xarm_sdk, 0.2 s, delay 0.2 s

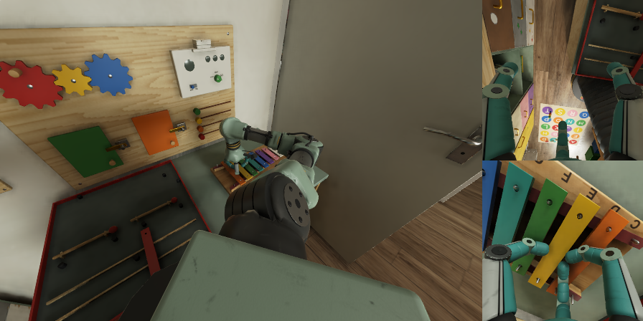R 209 -611 44, -8 -8 -99, 63 77 -11, 22, tips 0 -31 133, 9 8 130, -12 8 129. L 577 117 291, 0 0 -100, 0 -100 0, 142, tips 0 82 147, 71 -41 147, -71 -41 147. Base. Head -75 41. Camera 47 -84 592, 20 -72 -66, -96 -27 0
right.set_servo_cartesian([208.8, -610.8, 43.6, -173.6, -0.3, 140.6])
right.set_gripper_position(133)
right.move_thumb(0.0, -30.9, 133.0)
right.move_index(9.2, 8.0, 129.9)
right.move_middle(-11.7, 8.0, 129.4)
left.set_servo_cartesian([577.5, 116.8, 290.7, -179.9, 0.1, 0.0])
left.set_gripper_position(850)
left.move_thumb(0.0, 82.0, 146.6)
left.move_index(71.1, -41.0, 146.5)
left.move_middle(-71.1, -41.0, 146.5)
base.move(0.0, 0.0, 0.0)
head.move(-74.6, 41.4)

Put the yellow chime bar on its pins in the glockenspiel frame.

right.set_servo_cartesian([209.5, -610.7, 47.7, -173.6, -0.3, 140.6])
right.set_gripper_position(192)
right.move_thumb(0.0, -28.9, 133.0)
right.move_index(22.2, 13.0, 131.9)
right.move_middle(-22.8, 13.0, 132.4)
left.set_servo_cartesian([577.6, 116.9, 290.6, -179.9, 0.1, 0.0])
base.move(0.1, 0.1, 0.0)
head.move(-74.4, 41.5)
